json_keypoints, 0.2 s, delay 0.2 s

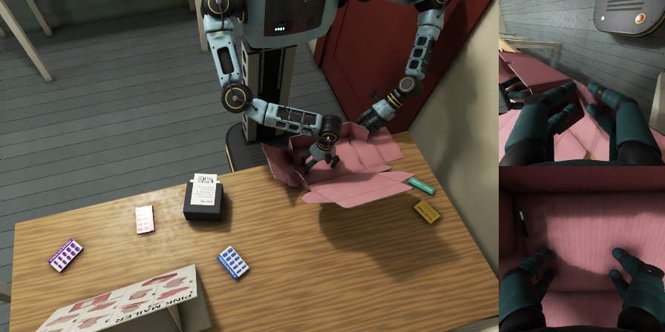R 447 26 16, 0 0 -100, -3 100 0, 85, tips 19 -51 131, 19 51 131, -19 50 131, -19 -50 131. L 349 239 30, 12 -66 -74, -14 73 -67, 14, tips 19 15 131, 19 -15 131, -19 -14 131, -19 15 131. Base. Camera 1014 -392 1140, -48 13 -87, 26 97 0
{"right": {"points": [447.3, 26.2, 136.3, 448.7, -26.4, 16.3, 445.7, 78.6, 16.2], "thumb": [18.5, -50.6, 131.3], "index": [18.6, 50.6, 131.1], "middle": [-18.6, 50.5, 131.0], "ring": [-18.6, -50.4, 131.0]}, "left": {"points": [334.5, 318.7, 119.0, 346.7, 251.5, 18.9, 351.4, 226.8, 41.8], "thumb": [18.7, 15.3, 131.0], "index": [18.6, -14.9, 130.9], "middle": [-18.6, -14.4, 131.0], "ring": [-18.6, 14.8, 131.2]}, "base": [0.0, 0.0, 0.000]}

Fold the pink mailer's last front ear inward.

{"right": {"points": [447.2, 24.1, 128.8, 448.4, -27.9, 8.5, 445.5, 77.4, 9.1], "thumb": [19.3, -49.9, 131.0], "index": [18.6, 51.3, 131.2], "middle": [-18.6, 51.5, 131.1], "ring": [-18.6, -50.6, 131.5]}, "left": {"points": [389.0, 276.9, 122.8, 392.2, 208.4, 22.9, 393.5, 183.5, 45.7], "thumb": [18.7, 15.5, 131.1], "index": [18.6, -14.6, 131.1], "middle": [-18.6, -15.3, 131.2], "ring": [-18.6, 15.3, 131.3]}}
